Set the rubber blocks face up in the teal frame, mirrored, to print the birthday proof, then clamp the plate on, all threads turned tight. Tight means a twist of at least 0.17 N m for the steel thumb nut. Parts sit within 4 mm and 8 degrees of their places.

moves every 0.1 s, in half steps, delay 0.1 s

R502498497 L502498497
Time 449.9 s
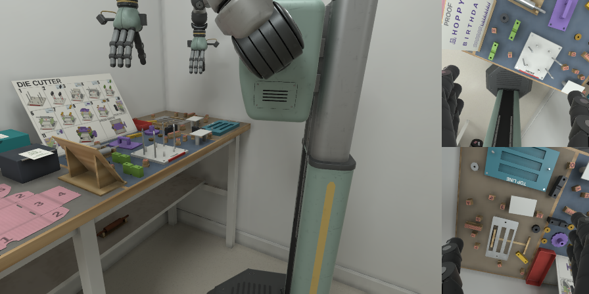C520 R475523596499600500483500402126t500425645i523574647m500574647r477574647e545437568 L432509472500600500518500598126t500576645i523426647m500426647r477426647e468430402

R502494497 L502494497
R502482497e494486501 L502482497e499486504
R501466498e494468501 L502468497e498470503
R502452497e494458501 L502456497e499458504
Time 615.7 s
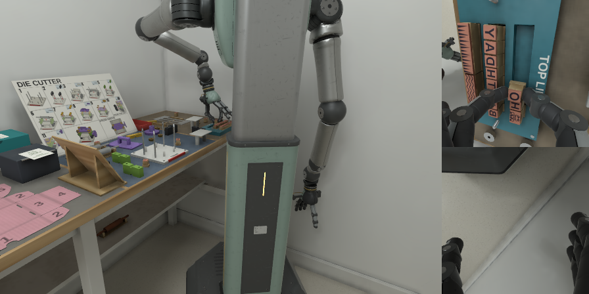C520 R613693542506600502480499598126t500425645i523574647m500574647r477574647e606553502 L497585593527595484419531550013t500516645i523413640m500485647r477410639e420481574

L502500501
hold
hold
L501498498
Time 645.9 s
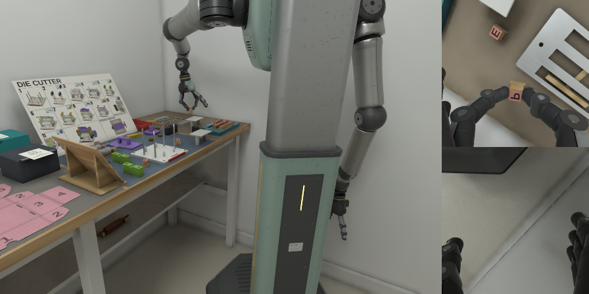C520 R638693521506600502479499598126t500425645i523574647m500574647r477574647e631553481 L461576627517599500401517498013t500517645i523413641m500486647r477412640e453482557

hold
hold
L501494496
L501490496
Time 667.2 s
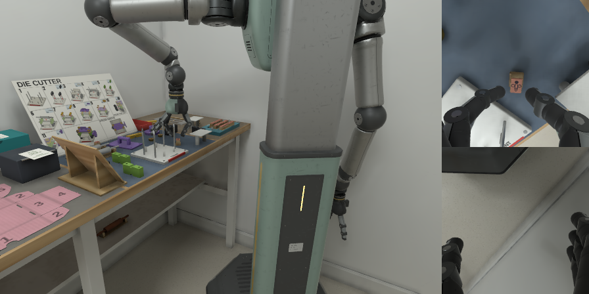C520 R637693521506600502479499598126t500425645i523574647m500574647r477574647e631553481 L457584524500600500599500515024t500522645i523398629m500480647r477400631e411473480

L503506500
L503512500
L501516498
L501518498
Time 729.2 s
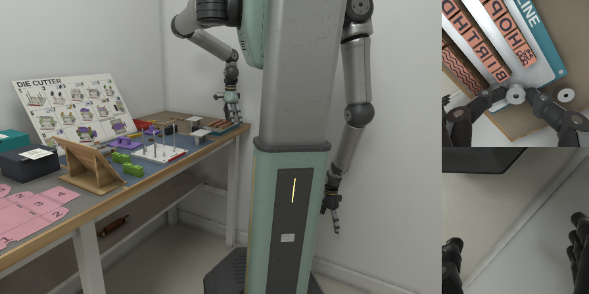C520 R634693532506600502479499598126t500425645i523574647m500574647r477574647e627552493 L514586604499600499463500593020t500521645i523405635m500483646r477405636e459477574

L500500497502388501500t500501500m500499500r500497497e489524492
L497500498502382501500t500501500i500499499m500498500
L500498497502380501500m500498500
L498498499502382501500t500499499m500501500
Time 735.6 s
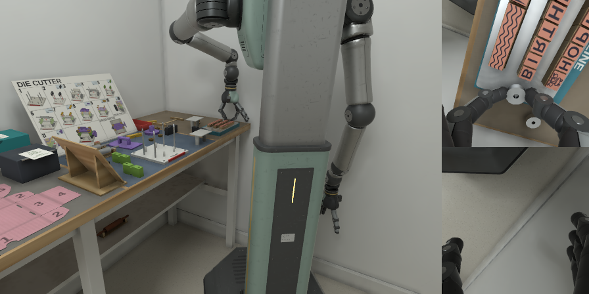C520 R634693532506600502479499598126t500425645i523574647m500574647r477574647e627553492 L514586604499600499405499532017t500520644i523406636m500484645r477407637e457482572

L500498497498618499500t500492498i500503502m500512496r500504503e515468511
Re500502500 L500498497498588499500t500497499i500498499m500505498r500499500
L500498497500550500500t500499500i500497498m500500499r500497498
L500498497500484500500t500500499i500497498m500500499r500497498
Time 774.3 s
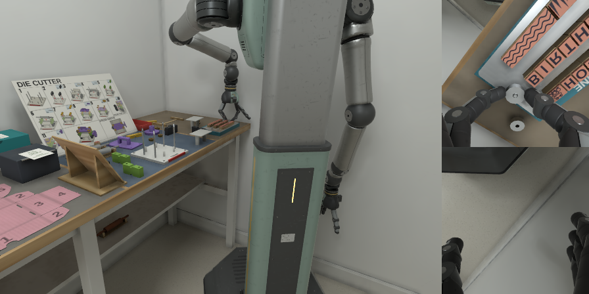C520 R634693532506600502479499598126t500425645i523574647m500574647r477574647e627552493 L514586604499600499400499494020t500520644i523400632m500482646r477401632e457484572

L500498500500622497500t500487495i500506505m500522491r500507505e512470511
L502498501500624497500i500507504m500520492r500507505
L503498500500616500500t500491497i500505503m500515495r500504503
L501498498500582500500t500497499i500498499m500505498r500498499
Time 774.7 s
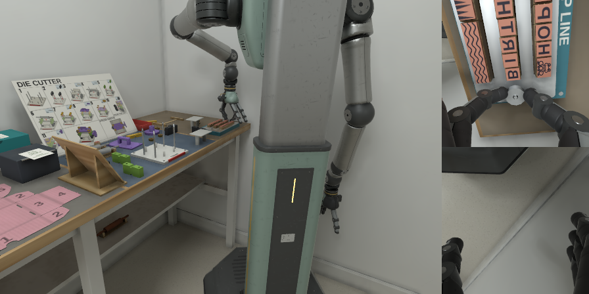C520 R634693532506600502479499598126t500425645i523574647m500574647r477574647e627552493 L513586604499600499432500573017t500519644i523408638m500484645r477409638e458478574

L504498498500540497500t500501500i500491494m500501500r500495497
L506498499501470498500m500499500r500496497e500504500
L506498499502416501500t500501500i500496497m500499500
L506498499502418501500i500499499m500499500
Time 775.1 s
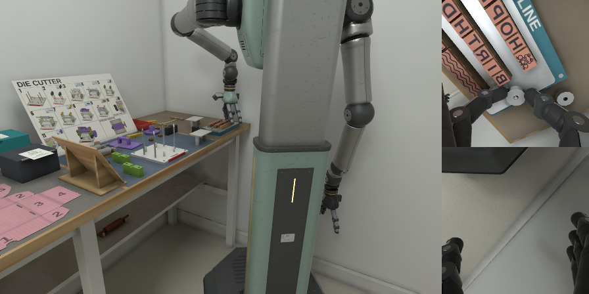C520 R634693532506600502479499598126t500425645i523574647m500574647r477574647e627552493 L513586604499600499453500588020t500520644i523406637m500483646r477406636e459476574

L501500498500442500500
L500500497500458500500
L500498497500460500500
L500498497500460500500
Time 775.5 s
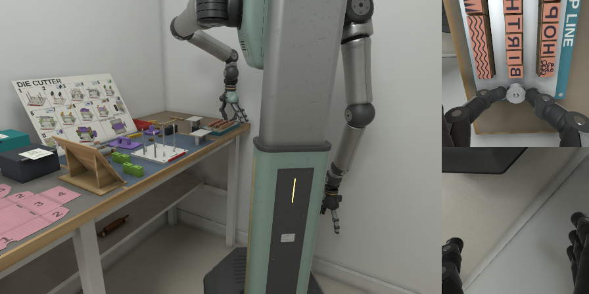C520 R634693532506600502479499598126t500425645i523574647m500574647r477574647e627552493 L514586604499600499417500556022t500521644i523406636m500482646r477405636e458480573

L500498497500460500500t500499499
L498500499502460501500
L500500500502462501500m500501499e498502499
L500498500502462501500m500501499
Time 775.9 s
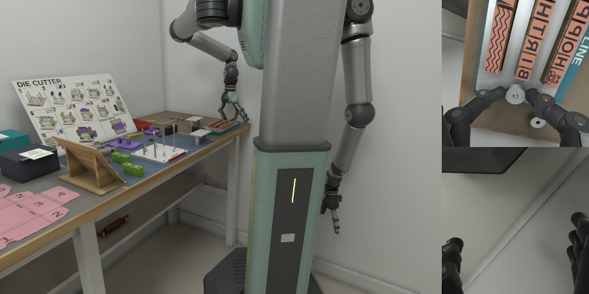C520 R634693532506600502479499598126t500425645i523574647m500574647r477574647e627552493 L514587604499600499404500528022t500521644i523406636m500481646r477405636e457482572

L500498500500462500500
L498498499500460500500
L498500499500460500500
L500500497502466501500
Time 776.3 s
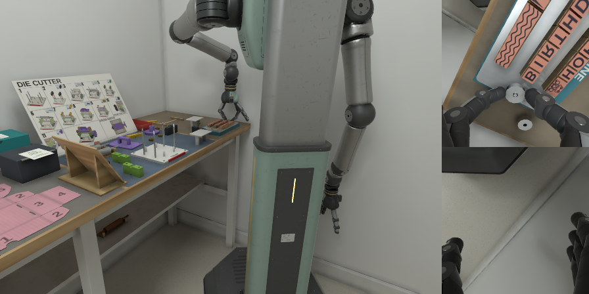C520 R634693532506600502479499598126t500425645i523574647m500574647r477574647e627553492 L514586604499600499400499499022t500521643i523406636m500481645r477405636e457483572

L498498499502472501500
L498498499500484500500m500502500
hold
hold
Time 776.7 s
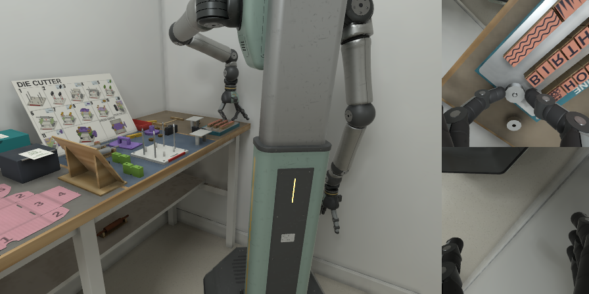C520 R634693532506600502479499598126t500425645i523574647m500574647r477574647e627553492 L514586604499600499402499479022t500521643i523406636m500481645r477405636e456485572

L501496498t500500502i500492493m500497501r500492493
L501494498500502500500t500499502
L501496498500504500500
L501498498501504498500t500496501
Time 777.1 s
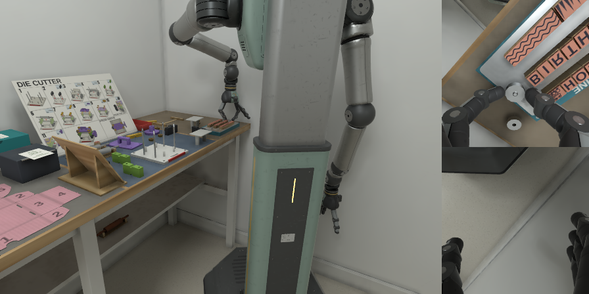C520 R634693532506600502479499598126t500425645i523574647m500574647r477574647e627553492 L514586604499600499402499480024t500521645i523400631m500479646r477399631e456485572

L501498498501504498500t500499500m500500501
L500498500500506500500t500492497i500502502m500512496r500502502
L500498500500516500500t500485494i500505504m500524491r500504504
L501498498500524500500t500480491i500506505m500530486r500506505
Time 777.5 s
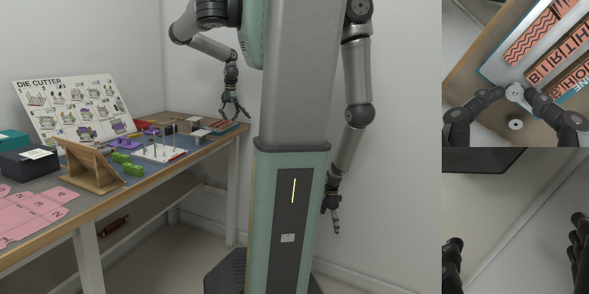C520 R634693532506600502479499598126t500425645i523574647m500574647r477574647e627553492 L514586604499600499401499484019t500519645i523398630m500482646r477398630e456485572

L501498498500528500500t500481491i500506505m500526487r500506505
L500500497500526500500t500479491i500506505m500527487r500506505
L498504496500516500500t500485494i500507505m500520491r500506505
Li500507505m500521490r500507505
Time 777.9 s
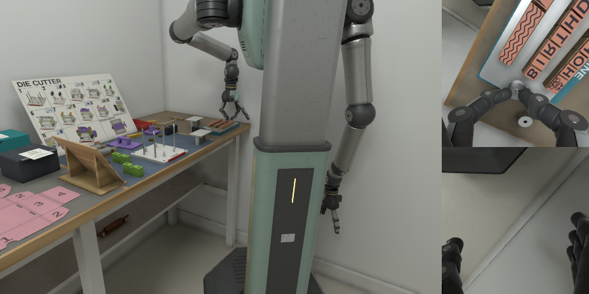C520 R634693532505600502479499598126t500425645i523574647m500574647r477574647e627553492 L514585604499600500400499503007t500513642i523405636m500488644r477404635e457483572

Lt500486494i500507504m500522489r500507505
Li500507504m500523488r500504503
L498506496500502500500i500507504r500504502
L498506496500516500500i500507504r500502501
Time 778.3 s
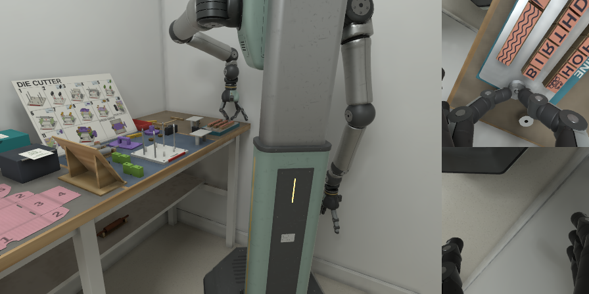C520 R634693532506600502479499598126t500425645i523574647m500574647r477574647e627553492 L514585604499600500400499504006t500512642i523413640m500488644r477411640e457483572

L498506496500532500500i500507504r500501500e505490504
L498506496497540500500r500503502
L498506496497538500500
L498506496500524500500r500505502
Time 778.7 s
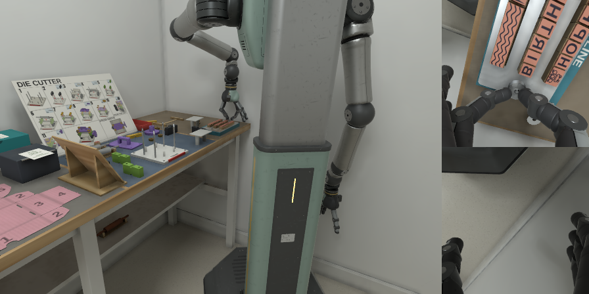C520 R634693532506600502479499598126t500425645i523574647m500574647r477574647e627552493 L514585604499600499403499526006t500512642i523421645m500488644r477414641e457481573

Lr500501501
hold
Lr500502501
L497506498498504499500r500498498
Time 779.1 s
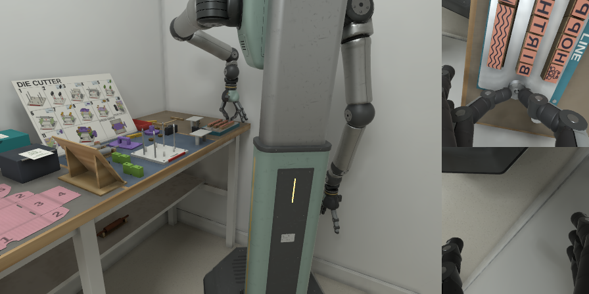C520 R634693532506600502479499598126t500425645i523574647m500574647r477574647e627552493 L514585604499600500405499532006t500512642i523421645m500488644r477415643e457480573

L497506498498518499500
L498506496500530500500r500499499
L498506496500538500500r500504502
L498506496500536500500
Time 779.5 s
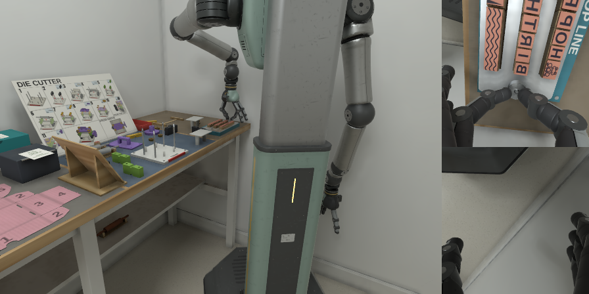C520 R634693532506600502479499598126t500425645i523574647m500574647r477574647e627552493 L514585604499600500411499546006t500512642i523421645m500488644r477415642e457480573

L498506496500524500500
hold
Lr500502501
hold
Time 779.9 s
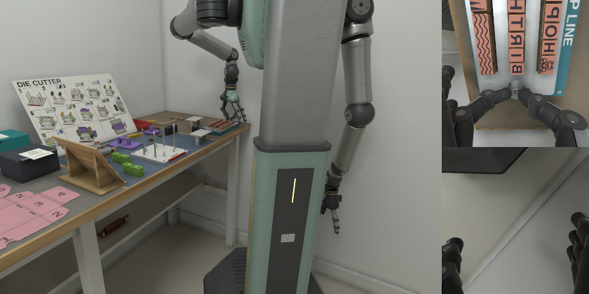C520 R634693532506600502479499598126t500425645i523574647m500574647r477574647e627552493 L514585604499600500418499557007t500512643i523421645m500488644r477419644e458479573

L498500499500500500500
hold
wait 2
L500498497500500500500
hold
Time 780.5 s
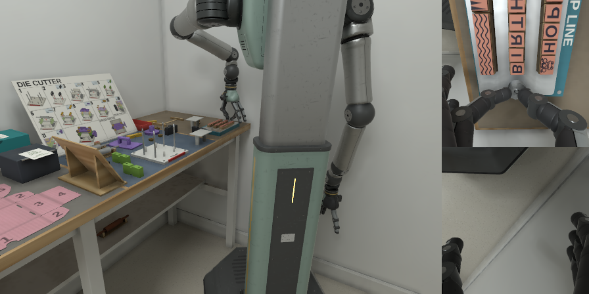C520 R634693532506600502479499598126t500425645i523574647m500574647r477574647e627552493 L514585604499600500418499557006t500512643i523421645m500488644r477420645e458479573

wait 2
Lr500501500
L498502499500502500500t500488494i500497498m500519490r500498499
L497506498500504500500t500498499i500488493m500507497r500488493
L496506499498504499500t500509502i500482489m500493502r500483490
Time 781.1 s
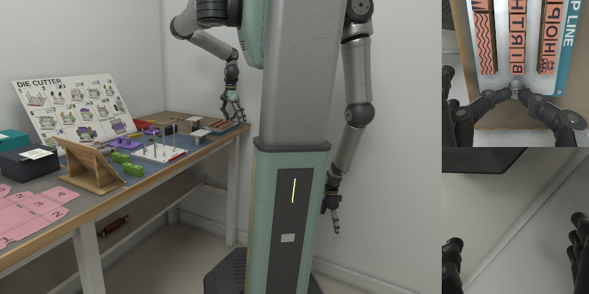C520 R634693532506600502479499598126t500425645i523574647m500574647r477574647e627552493 L514585604499600500417499556006t500512643i523421645m500488644r477421645e458479573

Lt500512502i500486491m500489502r500484490
Lt500515503i500487491m500487503r500487491
Lt500516503i500491492m500489502r500491492
Lt500517504m500496501
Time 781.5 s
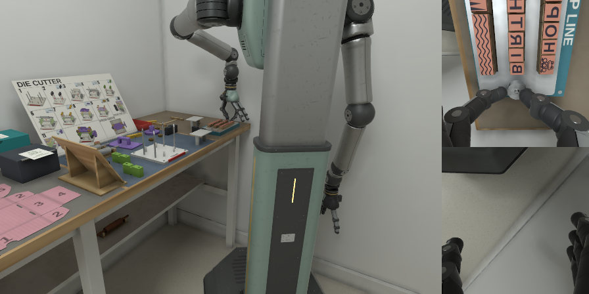C520 R634693532505600502479499598126t500425645i523574647m500574647r477574647e627552493 L514585604500600499418500558017t500515642i523405635m500480646r477403634e458479573

Lt500509502m500500501
L500496497t500502500i500496496m500501500r500496496
L501488496t500498500i500496496r500496496
L500480500t500497499i500496496
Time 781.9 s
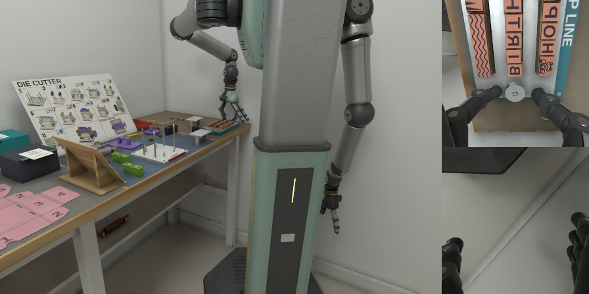C520 R634693532506600502479499598126t500425645i523574647m500574647r477574647e627552493 L514586604500600499418500558035t500529646i523401633m500476647r477402633e457479573

L498474506503496500500i500496496
L491478523509486494500i500496496m500499500
L483488544517472490500i500496496r500496496
L478496558523462489500t500499500
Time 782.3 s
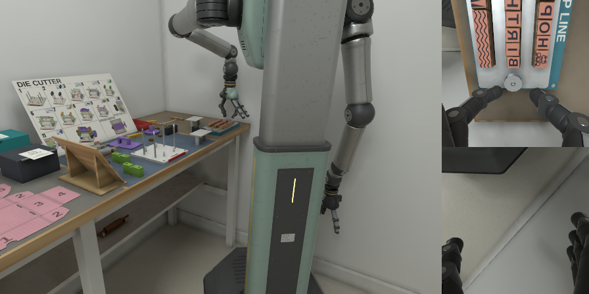C520 R634693532505600502479499598126t500425645i523574647m500574647r477574647e627552493 L513581607501600502416500554032t500527645i523401633m500477647r477402633e455477572

L478500564525458489500
L482512551523466492500
L490526530515480496500i500496496r500496496
L497528510
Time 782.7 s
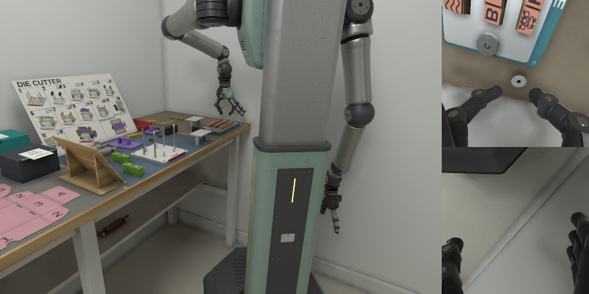C520 R634693532506600502479499598126t500425645i523574647m500574647r477574647e627552493 L509582620505598520404500528032t500526645i523402633m500476647r477402633e449480568

L499522502503498500500
L500514500r500494495
Li500496496
Lr500494494
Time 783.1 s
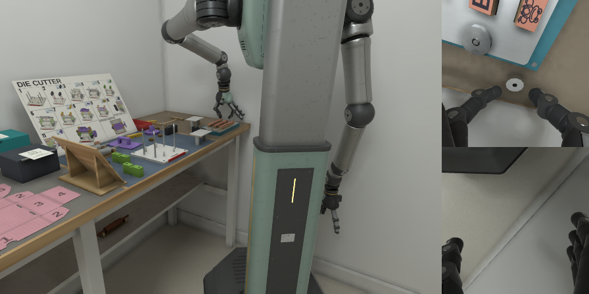C520 R634693532506600502479499598126t500425645i523574647m500574647r477574647e627552493 L508587622505597523403499525032t500526645i523402633m500476647r477401633e449484568

Lr500494495
Li500494494r500494494
L504500498
L506504499r500497496
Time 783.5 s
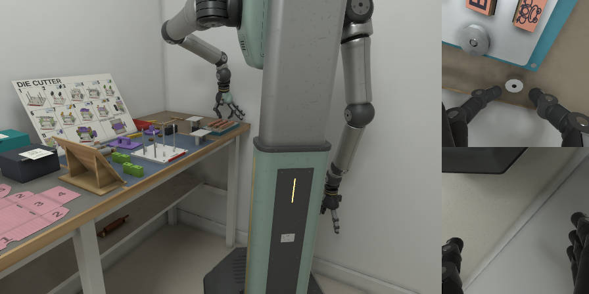C520 R634693532506600502479499598126t500425645i523574647m500574647r477574647e627552493 L508587622505597523403499525032t500526645i523402633m500476647r477398630e449484568

L506508499i500496496
L506512499e512504507
L503514500
L503510500r500500499
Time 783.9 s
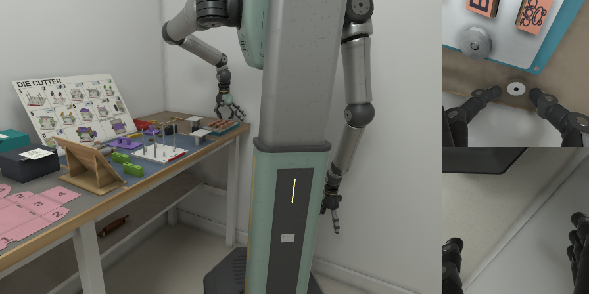C520 R634693532506600502479499598126t500425645i523574647m500574647r477574647e627552493 L509589621506597523403500526032t500526645i523401632m500476647r477397628e450485568

L503506500r500499500
Li500496496r500499500
hold
L503498500m500501500r500498499
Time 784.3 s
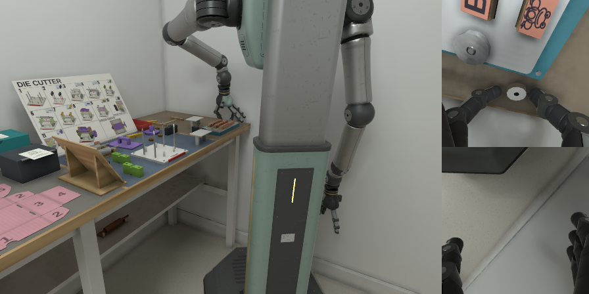C520 R634693532506600502479499598126t500425645i523574647m500574647r477574647e627552493 L509591622506597523403500526032t500526645i523402633m500476647r477397629e450485568

Lt500497500m500504500r500499500
L503500500t500495500m500505500
Lm500505500
Lt500496500m500505500
Lt500496500m500505500
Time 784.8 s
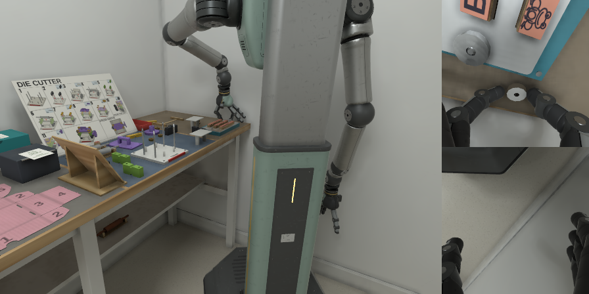C520 R634693532506600502479499598126t500425645i523574647m500574647r477574647e627552493 L509591622506597523403500526025t500522645i523402633m500480647r477397629e450485568

Lt500495500m500505500
Lt500498499i500496497m500505498r500501501
Lt500495498i500499499m500510496r500505504
Lt500495498i500503503r500506505
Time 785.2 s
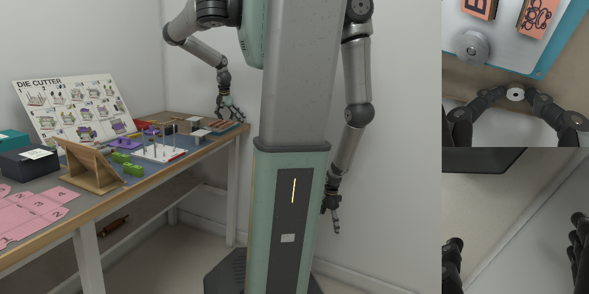C520 R634693532506600502479499598126t500425645i523574647m500574647r477574647e627552493 L509591621506597523403500526020t500520645i523401632m500482647r477397629e450485568

Lt500493498i500507505m500510497
Lr500506505
L500498500i500507505r500506505
L500492500i500507504r500506505
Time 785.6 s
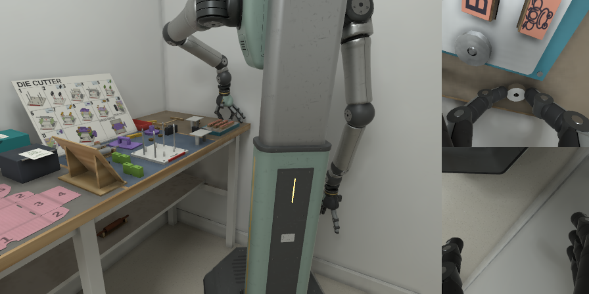C520 R634693532506600502479499598126t500425645i523574647m500574647r477574647e627552493 L509591621506597523404500526019t500520645i523407637m500483647r477401632e450485568

L500484500i500507504r500506505
L500466500i500507504r500507505
L501446498i500507504r500507505
L498442486500500500500i500507504r500507504
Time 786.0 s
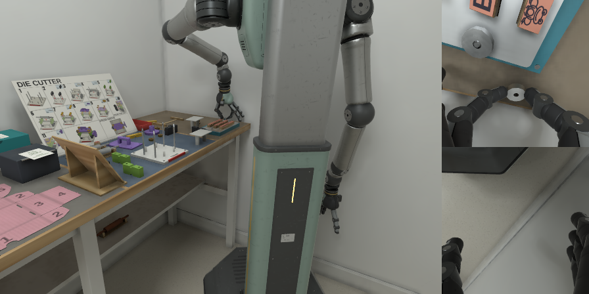C520 R634693532506600502479499598126t500425645i523574647m500574647r477574647e627552493 L509587621505597523403499526019t500520645i523414641m500483647r477408638e450484568

L492456467500502500500i500507503r500507504
L482476443500506500500t500494498i500504502m500508497r500506504
L474490420500510500500t500496499i500498499m500505498r500504502e449486465
L471496404500512500500t500497499i500493497r500499499
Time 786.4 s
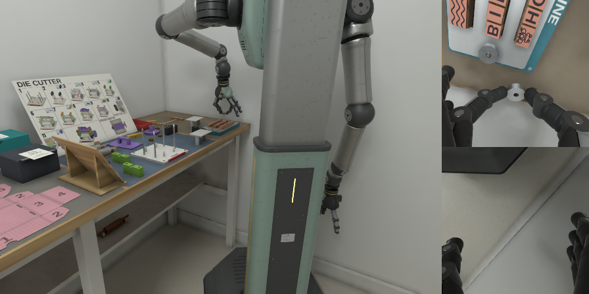C520 R634693532505600502479499598126t500425645i523574647m500574647r477574647e627552493 L506579613506597523404499529019t500520645i523421645m500483647r477415642e444479565

L470496399498514499500i500492496r500496497
L471498397498514499500i500493496r500494496
L473498398500514500500i500495497r500495497
L473498398499514502500e453498446
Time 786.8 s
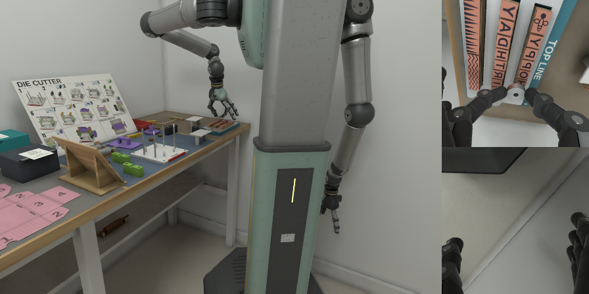C520 R634693532506600502479499598126t500425645i523574647m500574647r477574647e627552493 L500579591509597522408500538020t500520645i523413641m500483647r477412640e431478554

L471498400499512502500i500497498r500498499e457496444
L474498410500512500500e460500439
L479498423500510500500e464502444
L486504448500508500500
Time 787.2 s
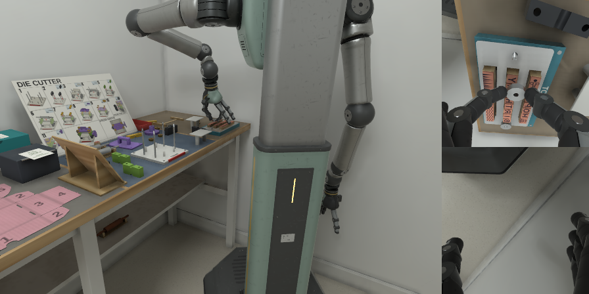C520 R634693532506600502479499598126t500425645i523574647m500574647r477574647e627552493 L494579571511597521412499547020t500520645i523410639m500483647r477410638e421478541

L491510471
L498510489
L501506496
L501504498
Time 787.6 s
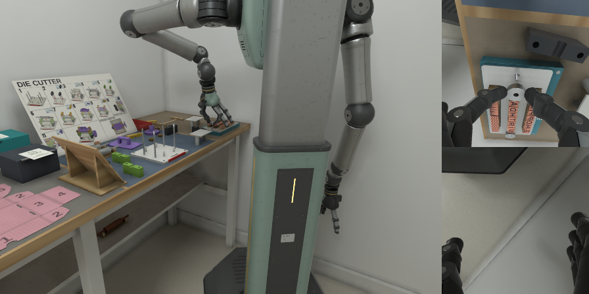C520 R634693532506600502479499598126t500425645i523574647m500574647r477574647e627552493 L492581565511597521413499549020t500520645i523410638m500483647r477410638e418479535

hold
hold
hold
L501500498
L500504497
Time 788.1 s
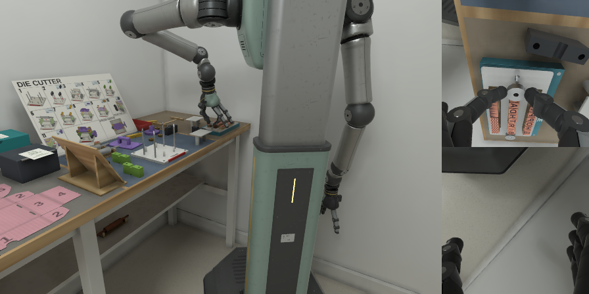C520 R634693532506600502479499598126t500425645i523574647m500574647r477574647e627552493 L492581565511597521413499549020t500520645i523410638m500483647r477410638e418480535

L498508496
L498506496
L498506496
L500508497
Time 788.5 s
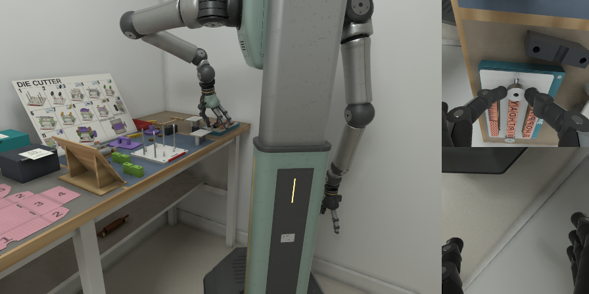C520 R634693532506600502479499598126t500425645i523574647m500574647r477574647e627552493 L492582565511597521413499549020t500520645i523410638m500483647r477410638e417480535

L501510498
L502510497
L502510497
hold
